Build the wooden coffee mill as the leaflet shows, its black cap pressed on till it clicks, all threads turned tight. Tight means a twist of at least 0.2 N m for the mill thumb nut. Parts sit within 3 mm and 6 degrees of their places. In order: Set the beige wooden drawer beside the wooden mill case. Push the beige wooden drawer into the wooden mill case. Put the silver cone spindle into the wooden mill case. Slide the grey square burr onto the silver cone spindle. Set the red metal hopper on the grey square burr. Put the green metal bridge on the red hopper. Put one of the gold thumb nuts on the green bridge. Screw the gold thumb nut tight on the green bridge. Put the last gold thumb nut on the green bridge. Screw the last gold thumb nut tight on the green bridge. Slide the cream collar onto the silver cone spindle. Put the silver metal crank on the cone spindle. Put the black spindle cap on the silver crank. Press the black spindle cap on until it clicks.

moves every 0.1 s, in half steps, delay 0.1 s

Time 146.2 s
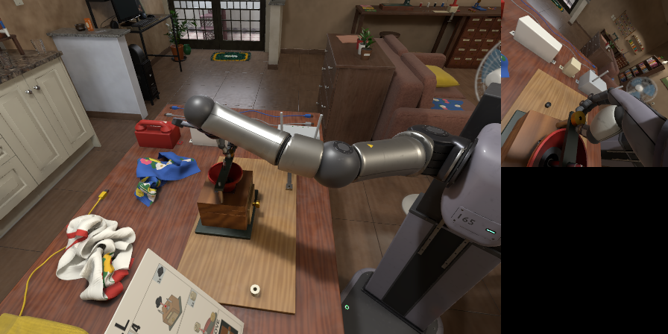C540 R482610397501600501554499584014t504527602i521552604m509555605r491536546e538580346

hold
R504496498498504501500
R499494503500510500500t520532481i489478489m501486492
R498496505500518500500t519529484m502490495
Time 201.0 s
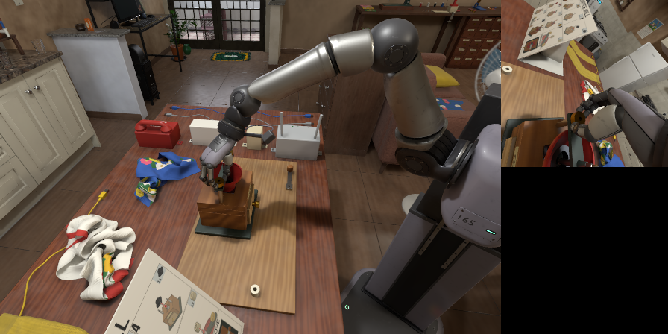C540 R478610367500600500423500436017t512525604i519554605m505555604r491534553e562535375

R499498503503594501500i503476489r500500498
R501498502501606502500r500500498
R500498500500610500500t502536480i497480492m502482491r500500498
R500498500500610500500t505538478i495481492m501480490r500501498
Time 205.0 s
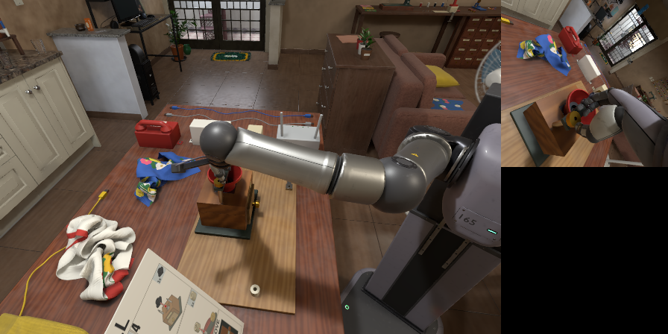C540 R478608368501600501483500599020t507527602i521560606m505560606r492534554e555574325

R498506496501398502500
R504496500501388502500t499502500e550412510
R508494503501384502500t495507500
R505496502501382502500
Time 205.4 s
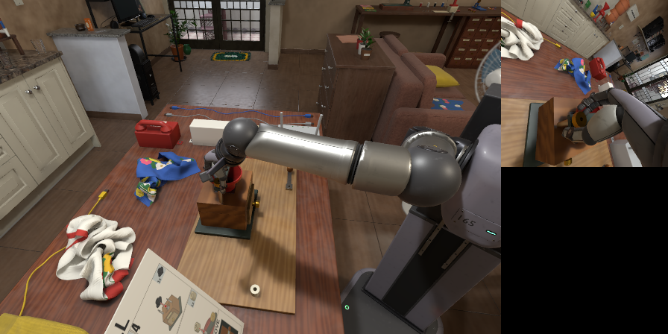C540 R477610367501600500433501574037t517511605i520560605m505560606r492533555e564564323

R503498501501384502500
R504498498501398502500
R504496498501416502500e499426623
R503496496501446502500
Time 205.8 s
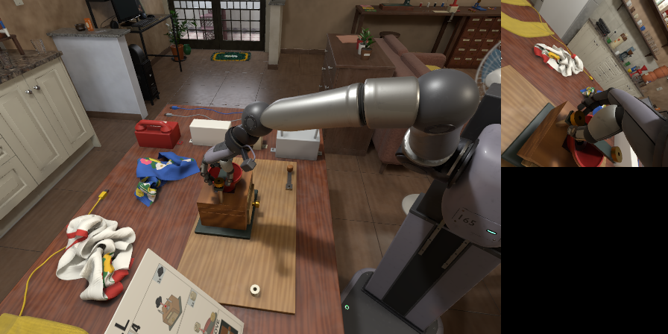C540 R478610367500600500403501523030t513518605i520560605m505560606r492533555e567542342

hold
hold
hold
hold
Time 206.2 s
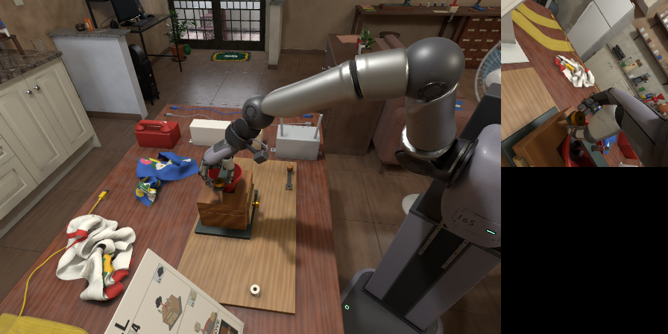C540 R478610367500600500400500492030t513518605i520560605m505560606r492533555e567537351

hold
hold
R503498501
R504498503
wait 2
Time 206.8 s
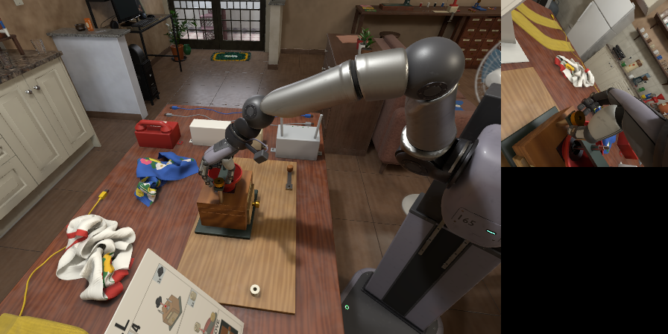C540 R478610367500600500400500492030t513518605i520560605m505560606r492533555e567537352

hold
hold
Rt500507500i500491500m500491500
R502498499500502500500i500489500m500489500
R502498499500504500500t500507500i500494500m500494500
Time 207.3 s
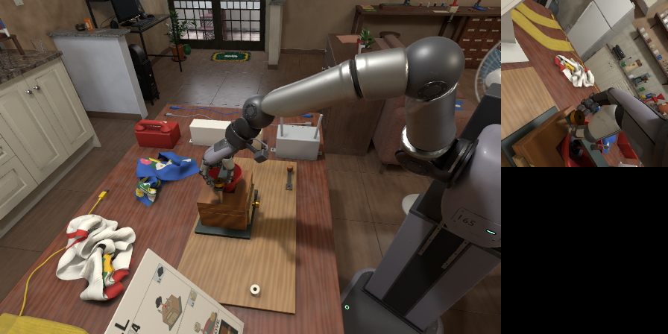C540 R478610368500600500400500492027t513519605i520559606m505559606r492533555e567537352

R504500498500506500500t500503499i499497499m500498499
R504500498500512500500t502520493i498490496m500491495r500501499
R504500498500518500500t504534484i497482493m499483491r500500498
R504498498500526500500t506543475i496476490m499477488r500500497
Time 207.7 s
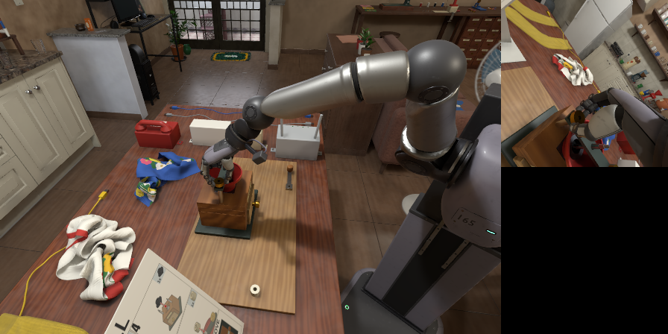C540 R478610367500600500400500497018t512524605i521554606m505554606r492534555e567538350

R504498498501534502500t507542474i495476489m499477487
R503498501501540502500t506539477i496478490m500478488r500500498
R503498501500540500500t507540476r500500498
R503498501500528500500m499477488r500500498
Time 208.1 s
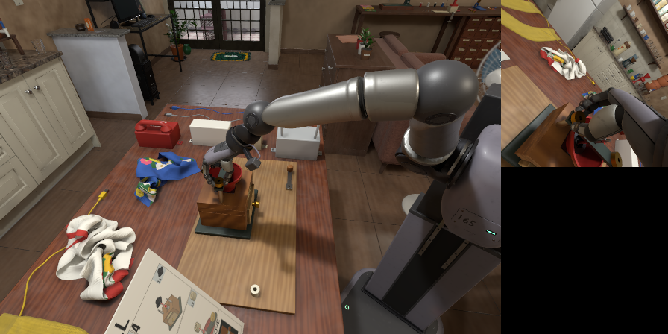C540 R478610367499600500401499514016t511525604i521552605m505555606r492534552e568542341

Rt509538479i497480492r500500498
Rt511536481i498482493m499478489r500500498
Rt511534483i498483494m499479490r500501498
Rt511532485i498485494m499481492r500501498
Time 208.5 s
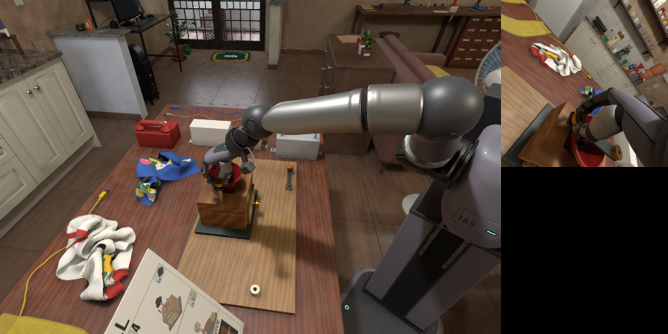C540 R478610367499600500403499526016t508525604i520552605m505555606r492534549e568546336

Rt508524491i498489496m502486494
Rt502508498i499495498m503496498r500499500
Rt498499500i499499500m501502500r500499501
Rt498498499i499501499m500504500
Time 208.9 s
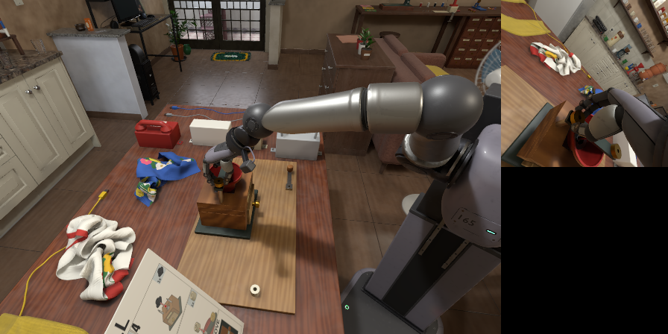C540 R478610367499600500404499526017t510524604i522554606m504554606r492534548e568546336

Rt499497499i499502499m501505500r500500501
Rt499497499i499503499m501505500
Rt501489500i499511500m501511500r500500503
Rt503491501i499512500m500506500r500500504
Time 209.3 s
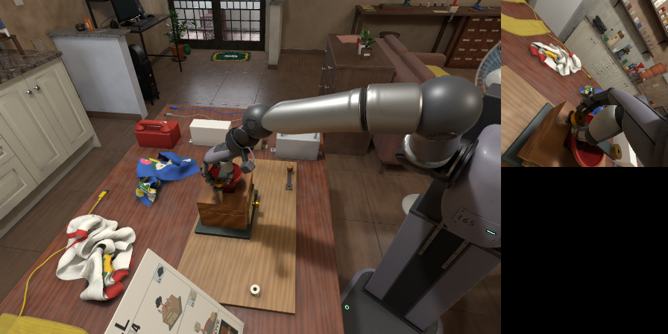C540 R478610367500600501404499526026t508521604i521557605m505560606r492534549e568546336

Rt503495500i499507500r500500505
Rt503499500i499501500
R502494499i500498500r500500502
R504474498
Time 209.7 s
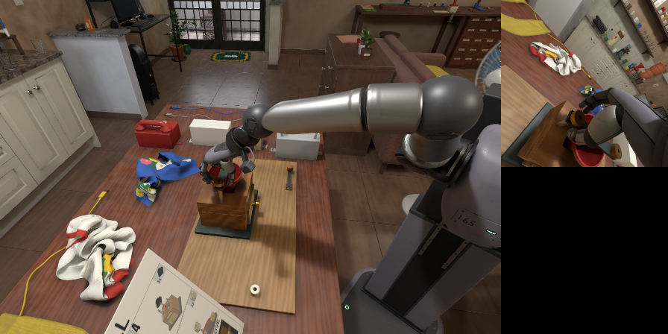C540 R478610367500600501404499526040t512514604i520566605m505565606r492534554e568546336

R504456495500496500500r500500501
R514458479500482500500
R522476459500464500500e527470517
R529496442500448500500
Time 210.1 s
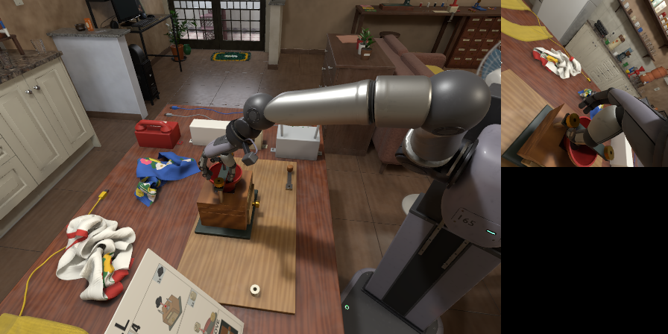C540 R479604365500600500402500520039t513513604i520565605m505565606r492533555e570544337

R532508431500440500500
R535514428500436500500
R536516427500436500500
R536516427500436500500
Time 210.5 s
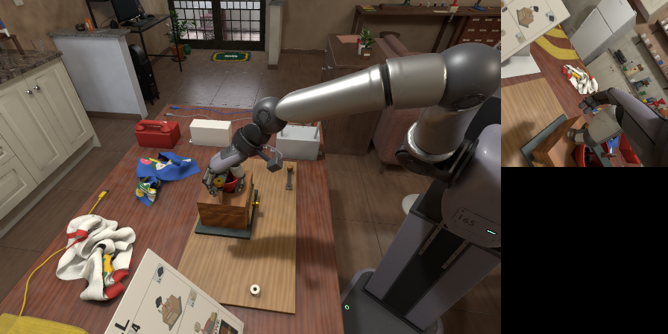C540 R484606354500600501401500485039t513513604i520565605m505565606r492534556e575537343

R536516427500436500500m501499499
R535516425500436500500e493484547
R535516425499434498500e487490540
R535516425499434498500e480496535
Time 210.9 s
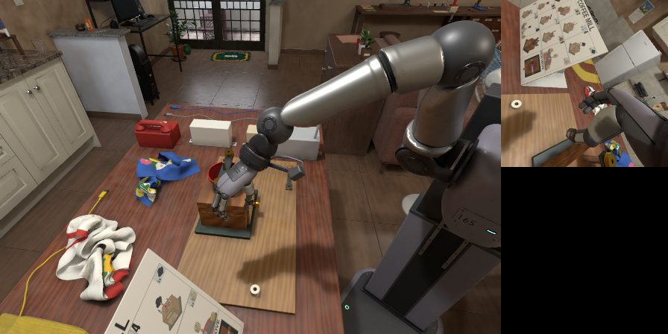C540 R490609341499600501414500448039t513513604i520565605m506564605r492534556e575532353

R535516428500436500500e476500533
R535518428500436500500e473504526
R534520431498438501500e469510518
R529536440498446501500
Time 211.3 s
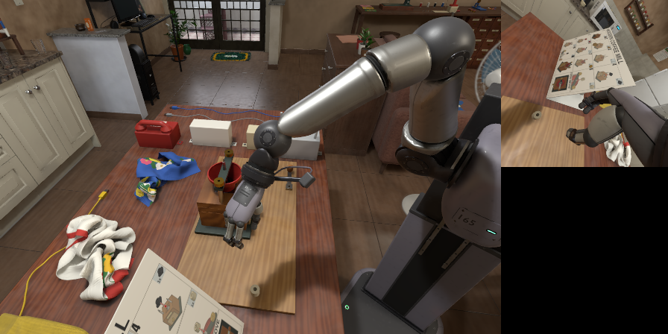C540 R496612328500600501441500419039t513513604i520565605m506564605r492534556e572532358

R522558452499458498500
R514586470499476498500
R509608486500488500500
R504620495
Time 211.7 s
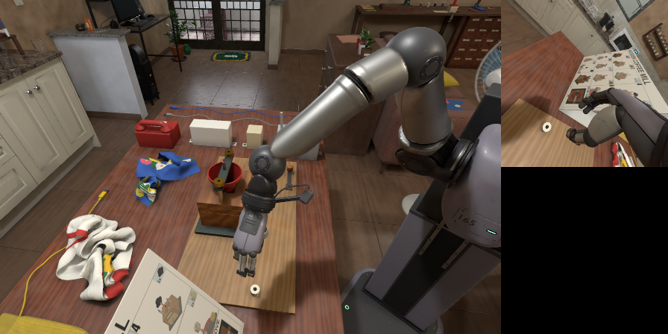C540 R499624320500600500462500408039t513513604i520565605m506564605r492534556e564536360

R504616500e428554526
R503598501e440552523
R504574500
R503544501
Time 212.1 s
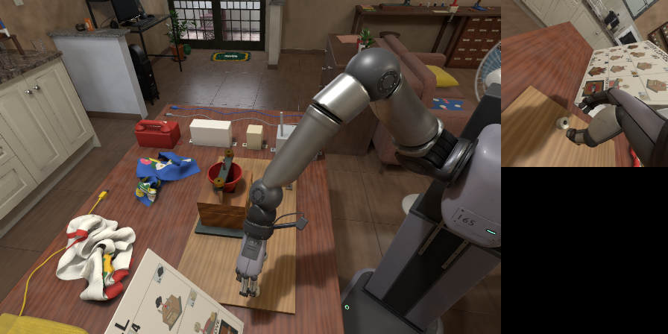C540 R499642320500600500463500407039t513513604i520565605m506564605r492534556e552544365

hold
hold
hold
hold
hold
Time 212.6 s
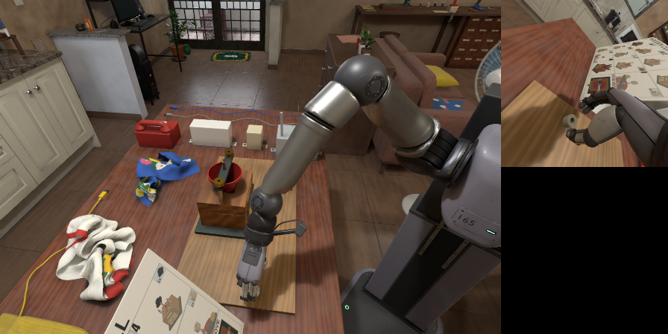C540 R499647320500600500463500407039t513513604i520565605m506564605r492534556e548548367

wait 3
R503498496
hold
hold
R502498499
hold
hold
R503510501
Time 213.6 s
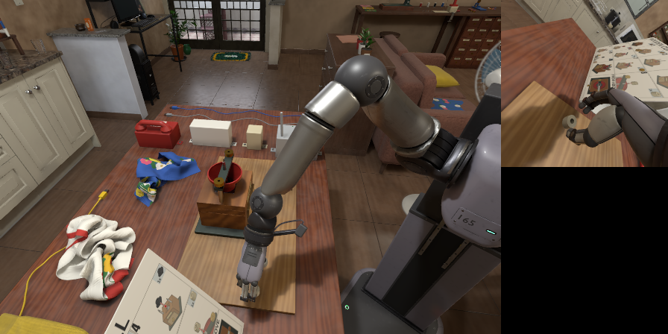C540 R499647320500600500463500407039t513513604i520565605m506564605r492534556e548548367

R504520503499502498500
R504528503
R503526501
R502518499
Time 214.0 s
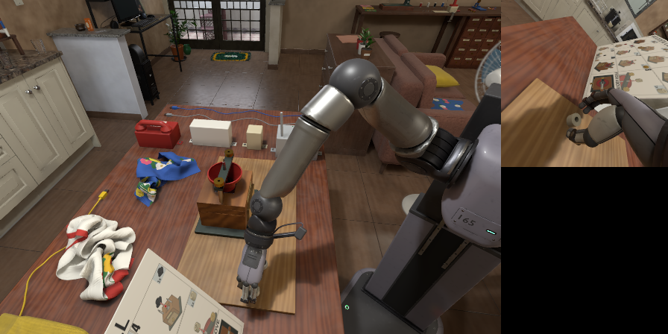C540 R499651320500600500462500408039t513513604i520565605m506564605r492534556e546550368

hold
hold
hold
Rt500504500i500496500m500497500
Rm500496500
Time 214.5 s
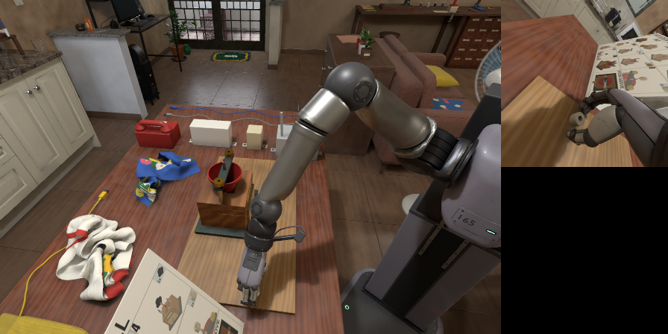C540 R499653320500600500462500408039t513513604i520565605m506564605r492534556e545552369

Rt500504500i500495500m500496500
Rt500504500i500496500m500496500
Ri500496500m500496500
Rt500503500i500496500m500496500
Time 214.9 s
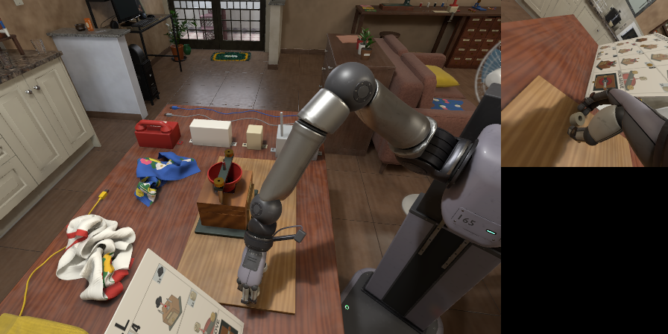C540 R499653320500600500462500408029t513518604i520559605m506560605r492534556e545552369

Rt500503500i500496500m500496500
Rt500503500i500496500m500496500
Rt500503500i500496500m500496500
Rt500503500i500496500m500496500
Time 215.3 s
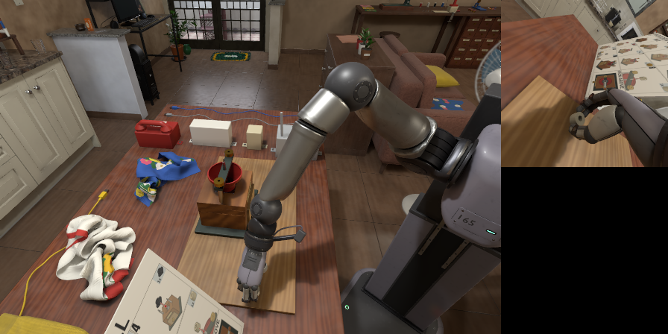C540 R499653320500600500462500408021t513521604i520554605m506555605r492534556e545552369

Rt500504500i500495500m500496500
Rt500499500i500495500m500501500
Rt500503500i499499500m500499500
Rt501510497i499497498m499496498r500500499
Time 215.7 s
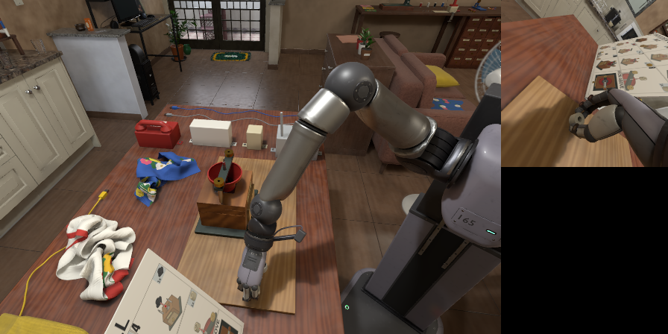C540 R499653320500600500462500408017t513522605i520551606m506552605r492534556e545552369

Rt501514496i499496498m499494498r500500497
Rt501511497m500495498
R502494499t500510497i499495498m500494498
R502472499t500511497i499494498r500500498
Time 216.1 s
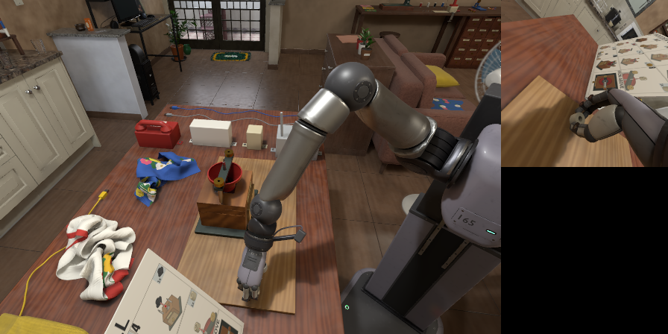C540 R499653320500600500462500408015t513524604i520551605m505552605r492534553e545552369

R502444499r500500498
R504410498r500500498
R504384500t501512497r500500498e573434462
R503368501m500494497r500500498e582434459
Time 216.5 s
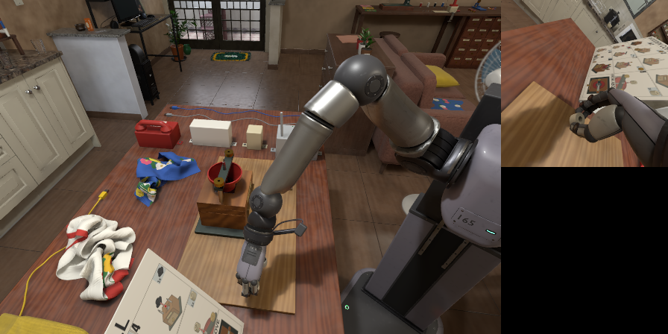C540 R499645320500600500462500408014t513524604i520550605m505552605r492534551e550546367

R502364504r500501498e582442466
R496374518t501514496i499494498m499493497r500501498e569456485
R490390537t501515495i498493498m499492497e553468502
R480416569500502500500t501516495i498492498m499491497r500501499e528478524
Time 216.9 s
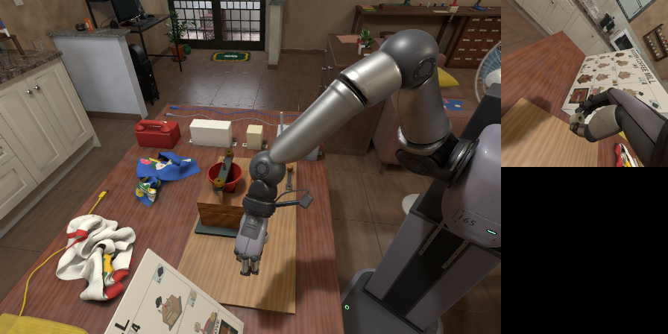C540 R499622321500600500462500408014t513524604i520550605m505552605r492534548e563536361

R470440599500504500500e510486540
R464454618500506500500i499492497r500501499
R462462626500506500500
R462462626500506500500e486504550
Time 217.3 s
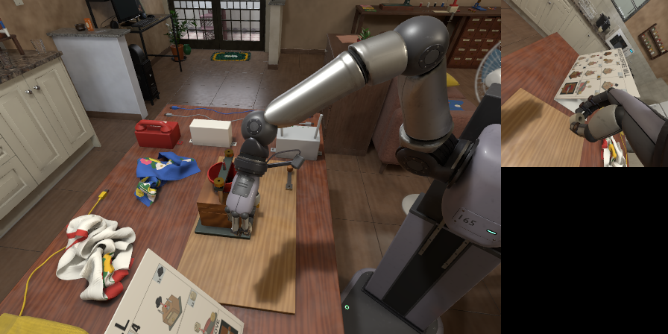C540 R494610336500600499460500408014t513524604i520550605m505551605r492535547e567533367

R462464626502506499500e481510533
R462464626502506499500e475514517
R462464626503506501500e469520518
R463462623501506502500e467522533
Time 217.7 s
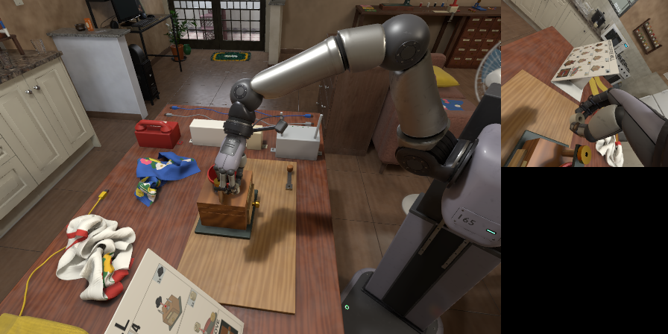C540 R487603359501600499457500410014t513524604i520550605m505551605r492536547e564534374

R465466615e467526544
R476484587500504500500
R486504555
R494510523
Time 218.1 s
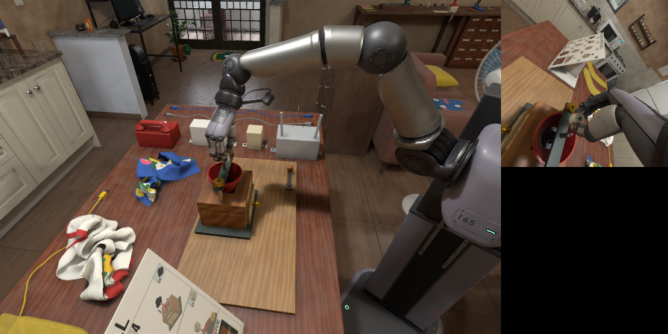C540 R481598379500600499454499411014t513524604i520550605m505551605r492536547e558538380

R499506507
hold
hold
hold
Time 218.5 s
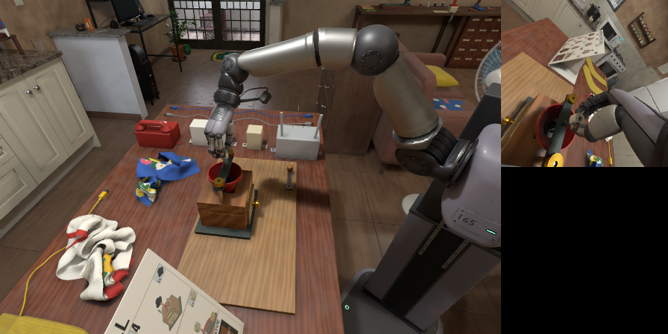C540 R480599382500600499453500412014t513524604i520550605m505551605r492536547e557539382

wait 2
R501508497501500502500
R499516498502500504500
R499524498
R501524497
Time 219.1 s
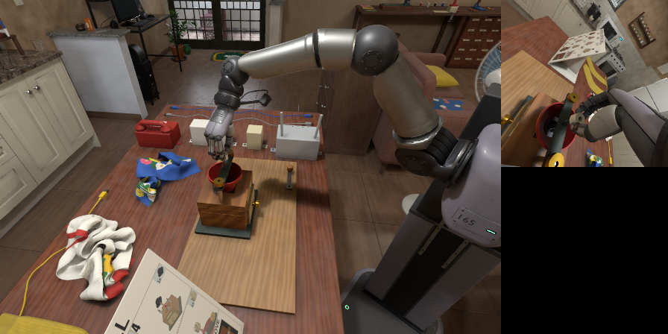C540 R480601382499600500453500412014t513524604i520550605m505551605r492536547e557539382

R501518497
hold
Rt500516495m500491496
hold
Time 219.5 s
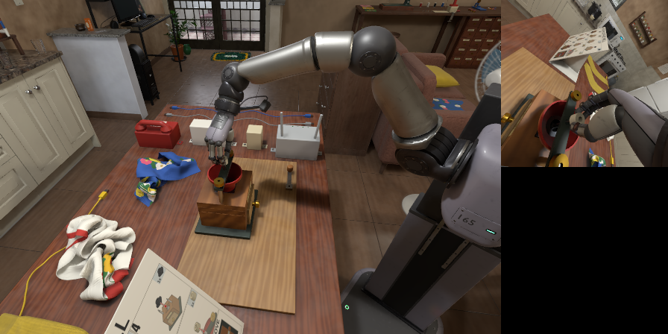C540 R479604382499600500453500412014t513524604i520550605m505551605r492536547e556540383

hold
hold
hold
R504498500497500504500
R504500500493500504500e501500502
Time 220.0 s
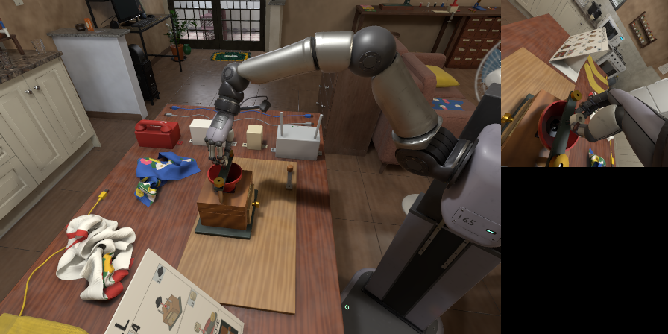C540 R479604382499600500453500412014t512524604i520549605m505551605r492536547e556540383

R504500503488500504500e498502505
R503502505486500503500
R502504504e493506504
R504506503e492506493
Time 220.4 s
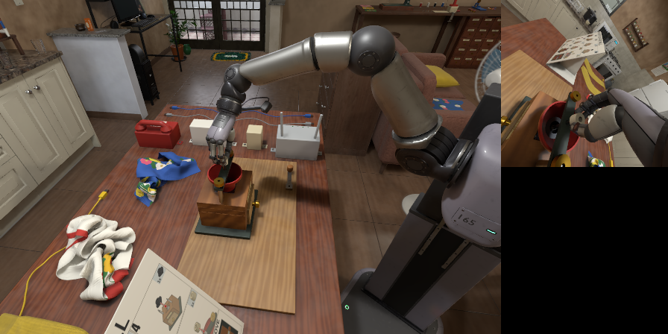C540 R480605382497600495453494412014t512524604i520549605m505551605r492536547e556540384

R504506500e492506484
R502506499e493506486
R501504497504500500500e493504483
R500502496509500500500
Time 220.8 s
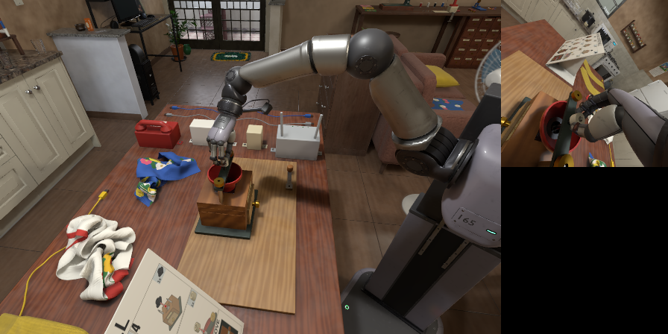C540 R480606382496600492453492412014t512524604i520550605m505551605r492536547e555541382

R502500495513500500500
R503500492512500498500
R502500495510500497500
hold
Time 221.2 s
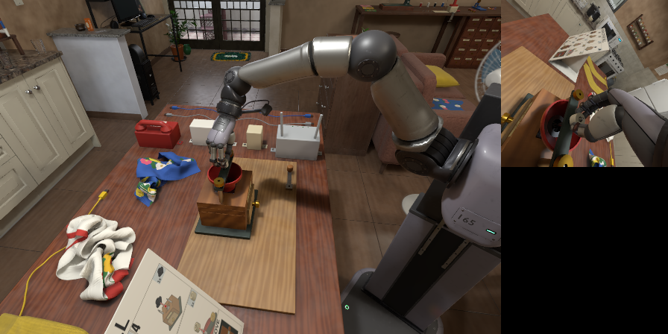C540 R480606382497600499453498412014t512524604i520549605m505551605r492536547e555541378

R502498499503500501500
hold
hold
hold
